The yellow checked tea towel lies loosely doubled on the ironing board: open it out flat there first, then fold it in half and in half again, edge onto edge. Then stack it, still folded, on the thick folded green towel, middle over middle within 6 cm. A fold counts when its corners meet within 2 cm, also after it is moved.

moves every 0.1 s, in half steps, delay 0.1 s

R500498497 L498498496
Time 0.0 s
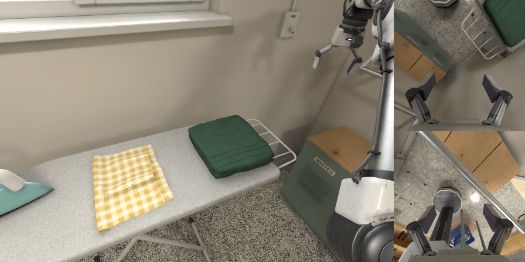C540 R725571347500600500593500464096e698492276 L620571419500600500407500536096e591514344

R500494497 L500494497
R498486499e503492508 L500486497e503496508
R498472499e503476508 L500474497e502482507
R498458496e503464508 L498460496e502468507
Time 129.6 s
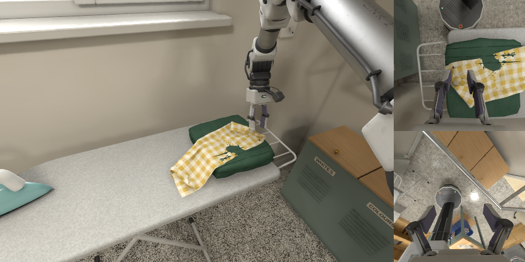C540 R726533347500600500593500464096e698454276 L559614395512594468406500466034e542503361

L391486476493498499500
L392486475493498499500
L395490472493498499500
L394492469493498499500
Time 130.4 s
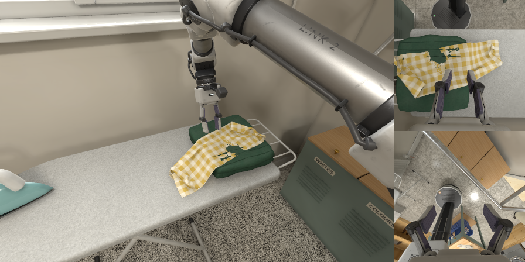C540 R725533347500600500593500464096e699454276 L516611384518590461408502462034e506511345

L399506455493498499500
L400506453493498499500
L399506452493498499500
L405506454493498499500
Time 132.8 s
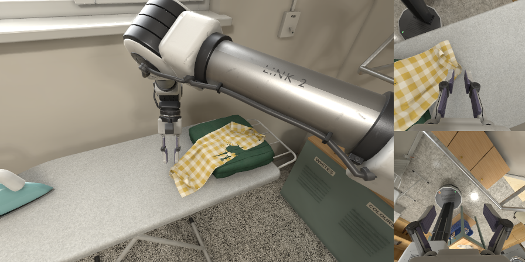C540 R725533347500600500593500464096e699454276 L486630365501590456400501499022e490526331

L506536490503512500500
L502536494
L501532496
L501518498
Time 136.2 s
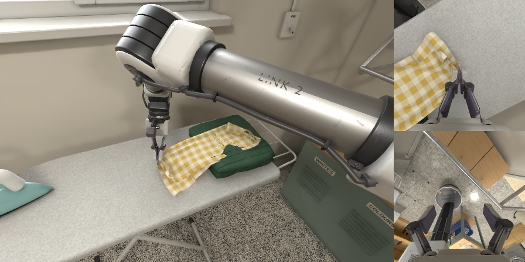C540 R725533347500600500593500464096e699455276 L473631370497595468401501513003e487529328

L422506498513504501500
L423512494514504499500
L427514492511504499500
L433516492511504499500
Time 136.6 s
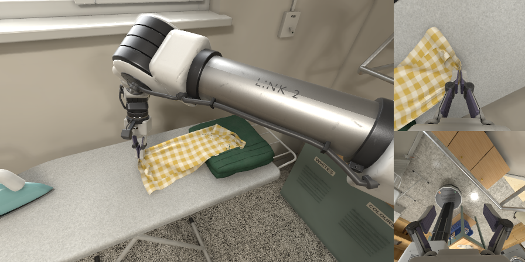C540 R725533347500600500593500464096e699454276 L457632371497597476401501516003e486532327

L441518494510504501500
L447518494510502501500
L451518495510502501500
L457518494508502499500
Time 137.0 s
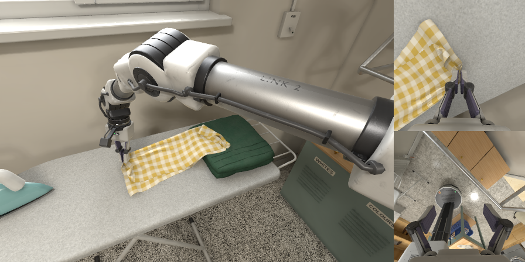C540 R725533347500600500593500464096e699455276 L444636370498599483402501518003e490538333

L476510497506502500500
hold
hold
hold
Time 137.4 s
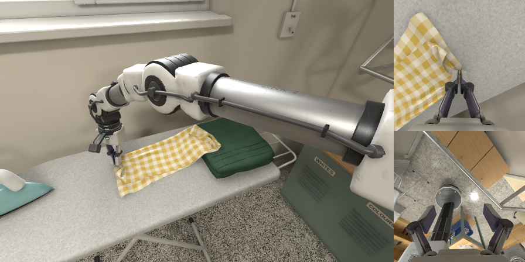C540 R725533347500600500593500464096e699454276 L437639371498599487402500519003e493546336

hold
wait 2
L504496495
hold
hold
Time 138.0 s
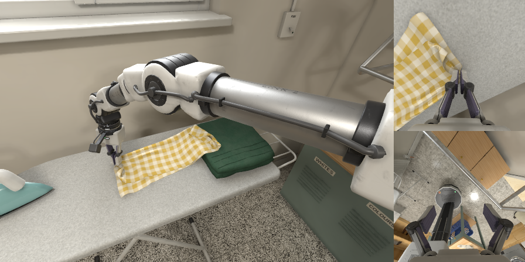C540 R725533347500600500593500464096e699454276 L438639371498599487402500519003e493546335

L504496495502500501530
hold
hold
hold
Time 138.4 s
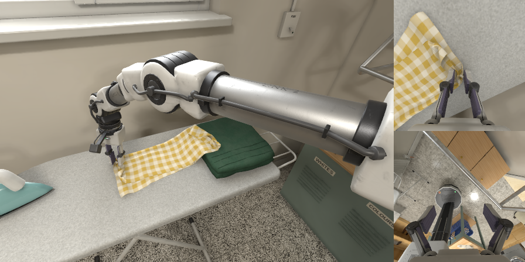C540 R725533347500600500593500464096e699454276 L438639371497599487402500519031e493545335

L504490495498500499500
L498464499493492502500
L497436503487484502500
L514422502483478501500
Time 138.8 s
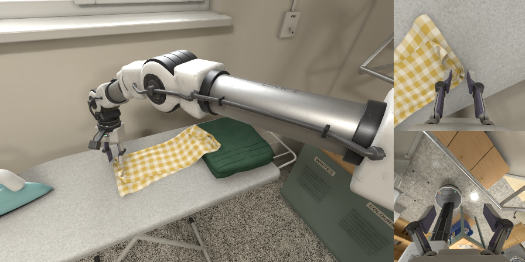C540 R725533347500600500593500464096e699455276 L437635371497599484401500515034e493545335

L539420494479474500500
L565426490476474500500
L579432489476474500500
L586434487476474500500
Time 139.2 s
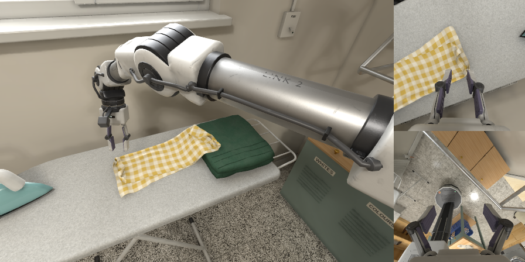C540 R725533347500600500593500464096e699454276 L445621371501595470400500498034e492535334

L581438486479476500500
L556458488484484500500
L525480490
hold
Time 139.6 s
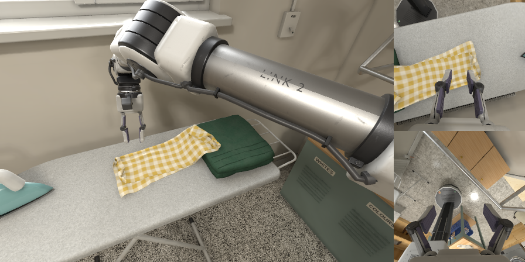C540 R725533347500600500593500464096e699455276 L457611370505591459401499485034e488527329

hold
hold
L489524480504508498491
L473554464507518498500
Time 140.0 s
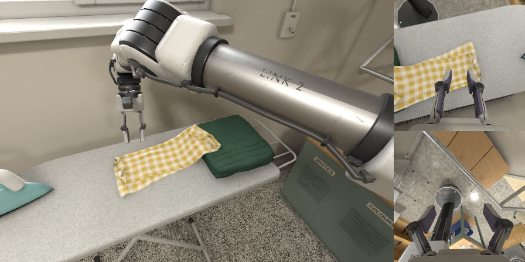C540 R725533347500600500593500464096e699454276 L457612370505591459401499485034e489527330

L463570454508522499500
L462572456507522501500
L463572457508522499500
L465564461507522501500
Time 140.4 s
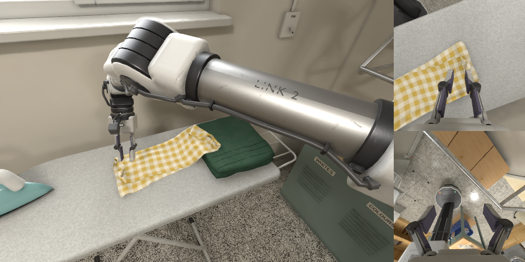C540 R725533347500600500593500464096e699454276 L450627362501593463400500500025e486532326

L478538473507514501500
L494510489504506501500
hold
hold
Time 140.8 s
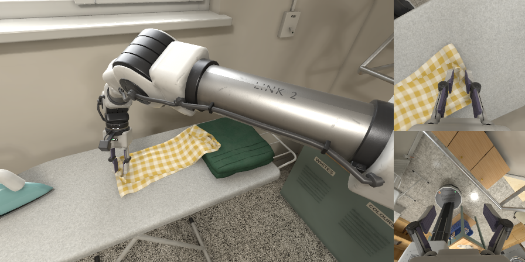C540 R725533347500600500593500464096e699455277 L446634358498594466400501508025e486536326

hold
L501508498
L500520500
L499526502
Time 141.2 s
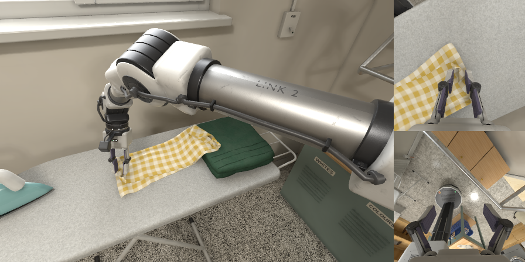C540 R725533347500600500593500464096e699455277 L445636358498594466400500508025e487536327

L499524504
L500514503
hold
L502496494
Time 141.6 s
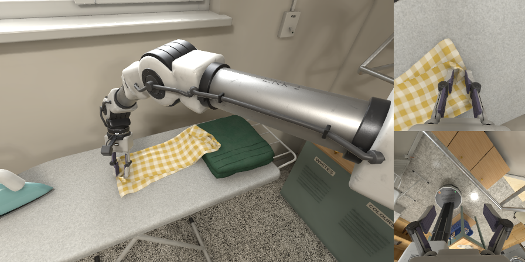C540 R725533347500600500593500464096e699455276 L445640359497594466400500508025e492541335

hold
hold
hold
L503496497500500500490
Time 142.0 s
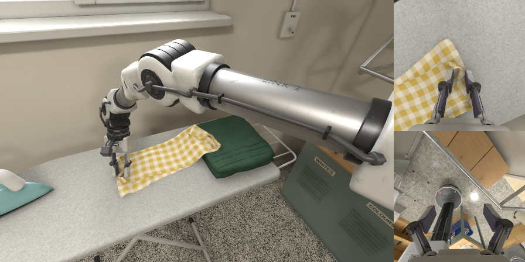C540 R725533347500600500593500464096e699454276 L445640359497594466400500508025e492541335

L503494497500500500490
L503494497500500500490
L504496495500500500493
L502496494500500500493
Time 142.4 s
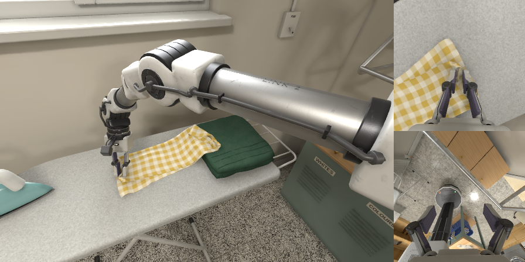C540 R725533347500600500593500464096e699455276 L445640359498594466400500508010e492541335

hold
L503496497502500501495
L503496497
hold
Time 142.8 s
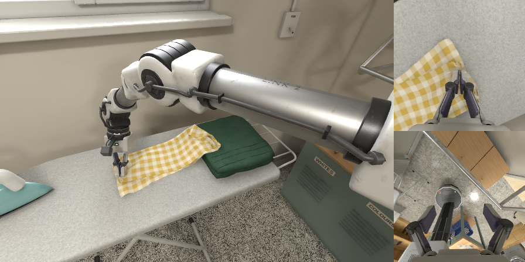C540 R725533347500600500593500464096e699454276 L445640359497594466400500508002e492541335

hold
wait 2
L499472483494492500500
L495450466489482501500
L490446451487478499500
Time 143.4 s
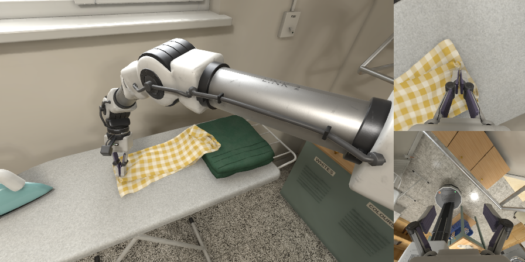C540 R725533347500600500593500464096e699455276 L444639359498594465400500507002e491540334

L489458443489478501500
L493476459492486501500
L501488480
hold
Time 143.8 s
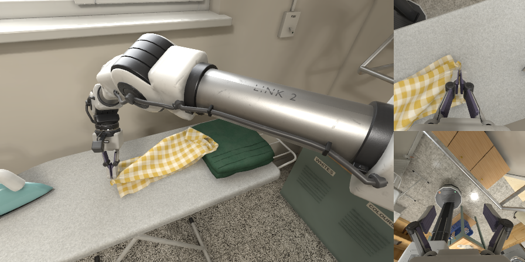C540 R725533347500600500593500464096e699454276 L442631350503591459400500493002e485537325

hold
hold
L501496493
hold
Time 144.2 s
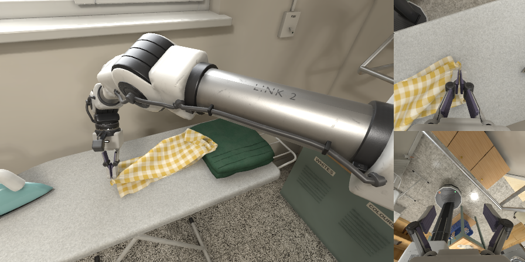C540 R725533348500600500593500464096e699455277 L442631350503591458400500493002e485537325

hold
hold
hold
L505516497
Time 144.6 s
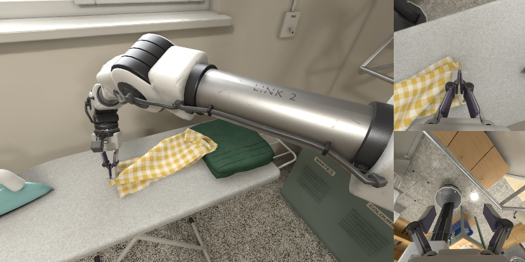C540 R725533347500600500593500464096e699455277 L442631350503591458400500493002e485537325

L505536497
L505532497
hold
hold
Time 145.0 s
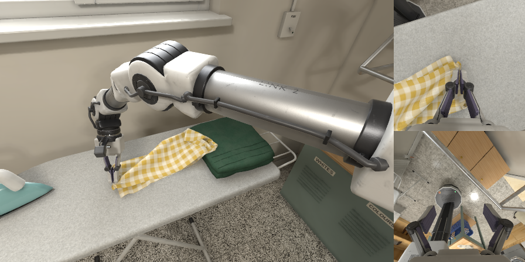C540 R725533347500600500593500464096e699455277 L442637350503590457400500493002e490541332

hold
hold
hold
hold
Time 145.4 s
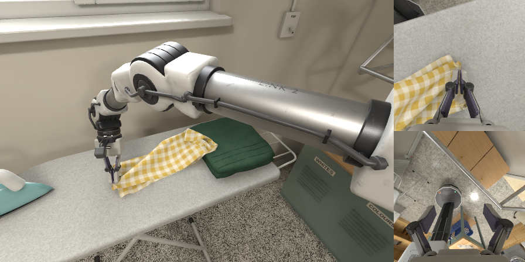C540 R725533347500600500593500464096e699454276 L442637350503591458400500493002e490541332

L504496498
hold
hold
hold
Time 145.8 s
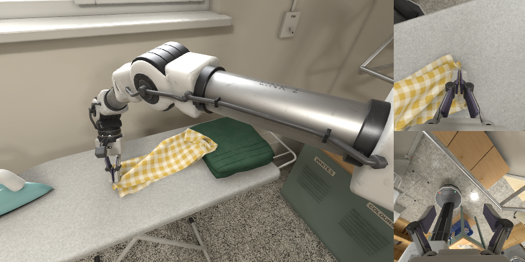C540 R725533347500600500593500464096e699455277 L442637350503591458400500493002e490541332

L504494495500500500538
hold
L503496497
hold
hold
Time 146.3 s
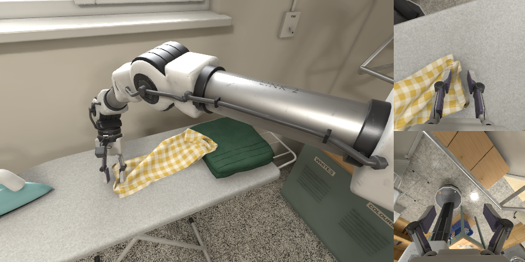C540 R725533347500600500593500464096e699455276 L442637350503591458400500493041e490541332

hold
L500478494502496501500
L494450492502488501500
L499434502500480500500
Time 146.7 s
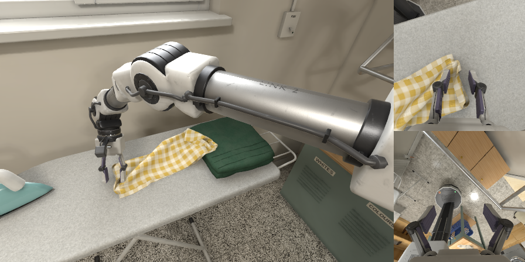C540 R725533347500600500593500464096e699455276 L442636351503591458400500492041e489540331

L516436522500474500500
L536446547500472500500
L549458566500474500500
L555468574498476499500
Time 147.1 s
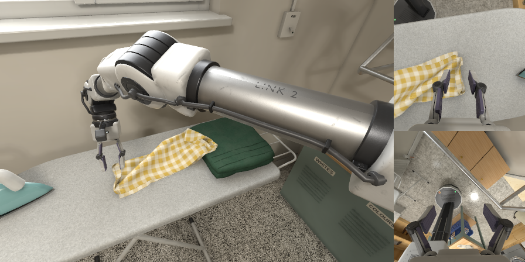C540 R725533347500600500593500464096e699455277 L444624355510591460403500476041e487536328

L556474573498476499500
L545480555501480498500
L526486525
hold
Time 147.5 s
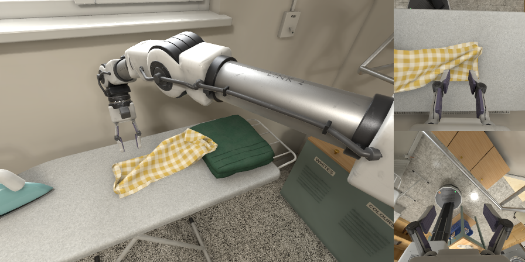C540 R725533348500600500593500464096e699455276 L454619371516591461408500460041e496539339

hold
hold
L498514466492526501482
L491532437484550500500
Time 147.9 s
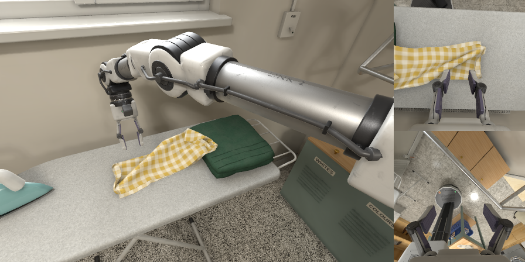C540 R725533347500600500593500464096e699454276 L454619371517591462409500459041e496539340

L489540421480564499500
L487538417479564500500
L487538417479566500500
L488536426480562499500
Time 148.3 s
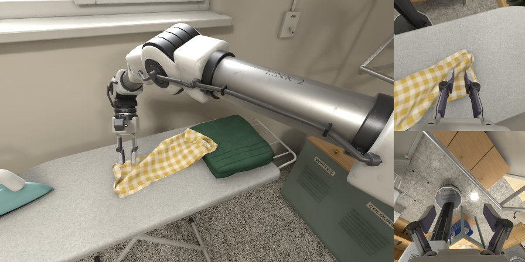C540 R725533347500600500593500464096e699454276 L452627358500585447400498498023e493535336

L494522452487542499500
L500506482
hold
hold
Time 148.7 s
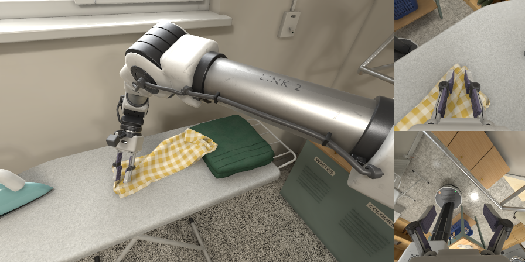C540 R725533347500600500593500464096e699455277 L450632348483579442404500527023e489534331

hold
hold
hold
L500496494
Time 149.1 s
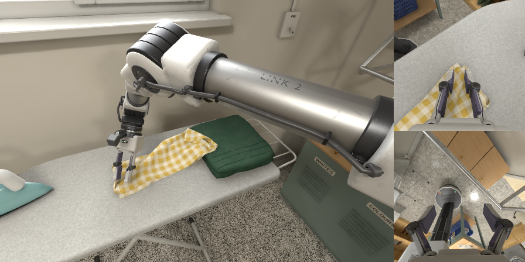C540 R725533347500600500593500464096e699454276 L450632348483579442404500527023e489534332

L500496494
hold
hold
L499498513513480501491
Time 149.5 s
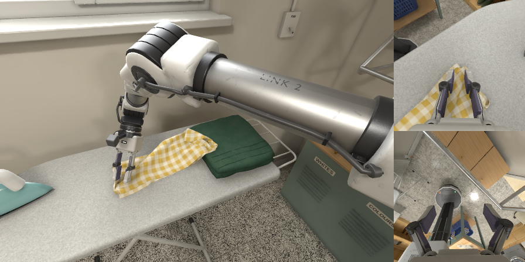C540 R725533347500600500593500464096e699455276 L450632348483579442404500527023e489534331

L497500534523462501500
L495502546530452502500
L495502549531452503500
L495502546531452503500
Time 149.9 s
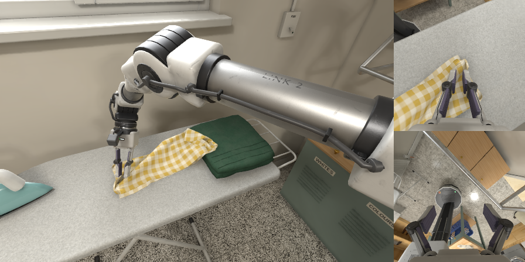C540 R725533347500600500593500464096e699454276 L449633354494586450400497506014e492536334

L496504541530454502500
L498514530523466501500
L497522519514480502500
L501528508507492501500
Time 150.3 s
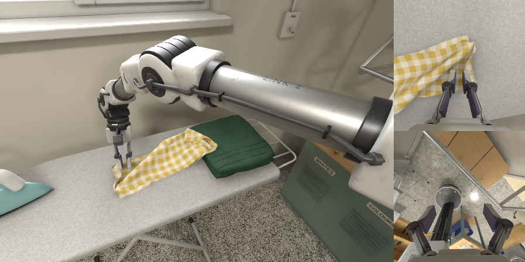C540 R725533347500600500593500464096e699454276 L447635363506594467403497474014e493540336

L503530500
L504518495
L500504494
L488496492506500502500
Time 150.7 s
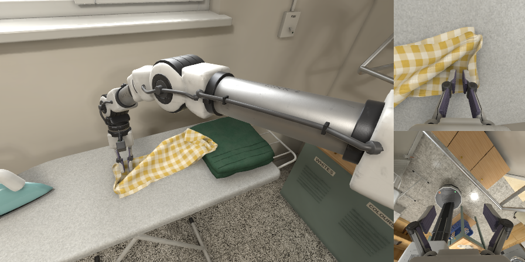C540 R725533347500600500593500464096e699455276 L447641365507595470404497471013e496547338

L475498489510500504500
L466498487513500503500
L465498485512500505500
L466498487512500505500
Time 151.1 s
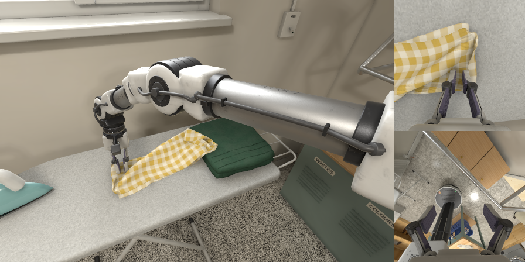C540 R725533347500600500593500464096e699454276 L443641364505597475404498471014e494548336

L469498487510500504500
L479498490509500502500
hold
hold
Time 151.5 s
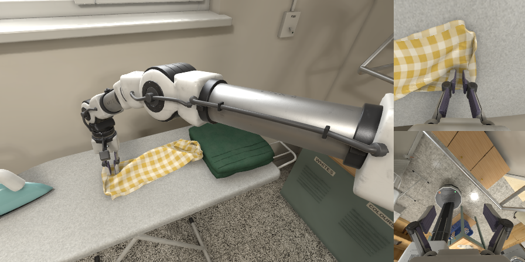C540 R725533347500600500593500464096e699455276 L436641362503598482404498471014e492549333

hold
hold
hold
L491500492499500502540
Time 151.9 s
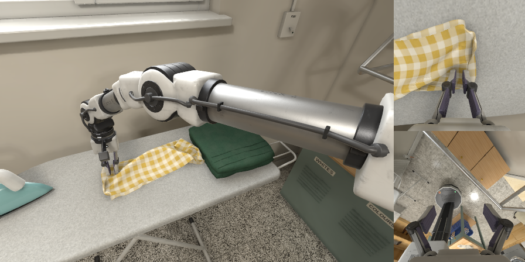C540 R725533347500600500593500464096e699455277 L436641362503598483404498470014e492549333

L482504490
L478504486500498500500
L485506487501500498500e498572466
Le497548473
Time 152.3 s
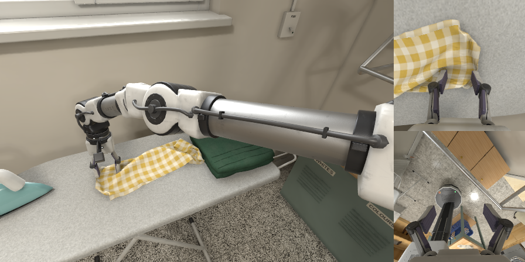C540 R725533347500600500593500464096e699455277 L432642361503598482405497470054e492557331

L501496493500502500497
L502468494494498500500e501468514
L504438495493494499500e495430527
L517428499491492498500e492408525
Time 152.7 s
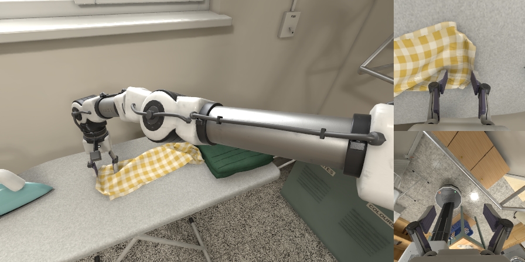C540 R725533347500600500593500464096e699454277 L431638360504598480405498470051e492561329

L531440498490494496500
L540446500488496495500
L543448503488496495500
L551444505488494495503
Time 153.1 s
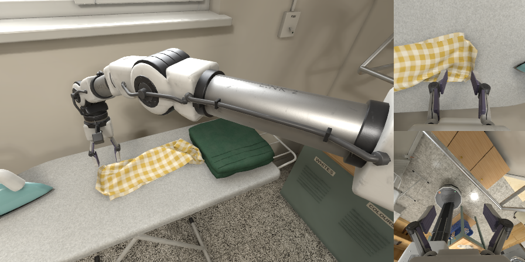C540 R725533347500600500593500464096e699454277 L436627361507596474406498466051e490543331

L560440507487492494503
L572432509485492493500
L577426509482492490500
L564438505487494491500
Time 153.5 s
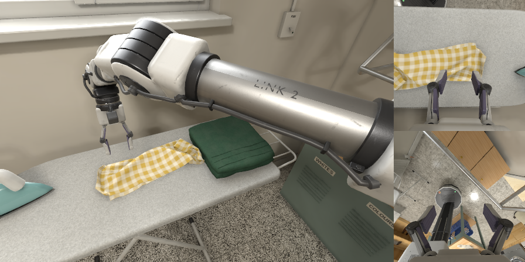C540 R725533347500600500593500464096e699454277 L448615365513593466408499461054e486533326

L534466498493496496500
hold
hold
hold
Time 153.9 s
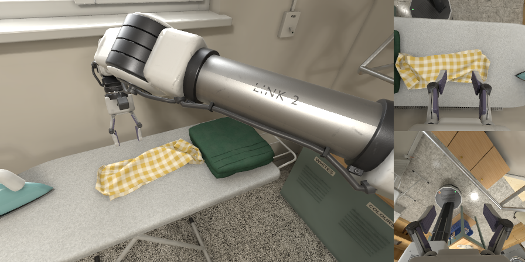C540 R725533347500600500593500464096e699454277 L454609366516591462409499459054e485530324

hold
hold
L508496494
L509496492
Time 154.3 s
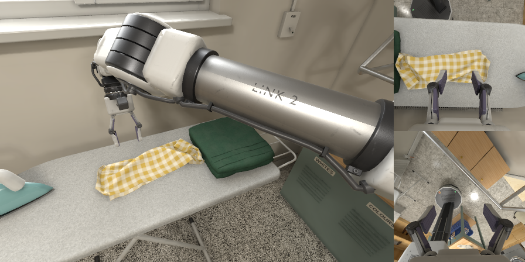C540 R725533347500600500593500464096e699454277 L454609366516591462409499459054e485530324

hold
L504496493
hold
hold
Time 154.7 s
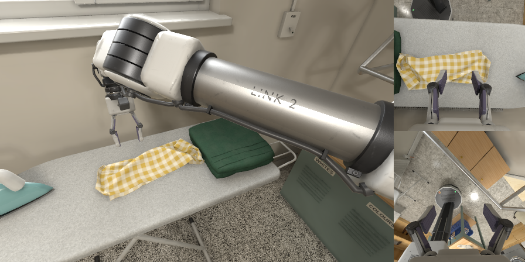C540 R725533347500600500593500464096e699454277 L454609365516591462409499459054e484530323

L491528468497506497460
L476560442493512496500
L467576429491516498500
L468574433491518498500
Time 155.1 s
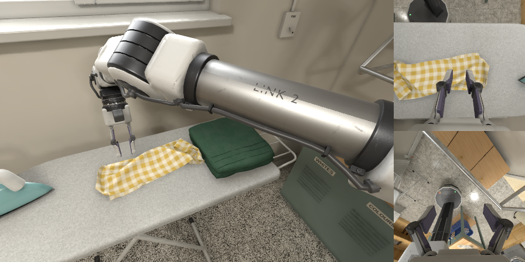C540 R725533347500600500593500464096e699454277 L451618359516589458407500464017e485532324

L472570438493516496500
L475562446494514498500
L483550461
L490542475499504502500
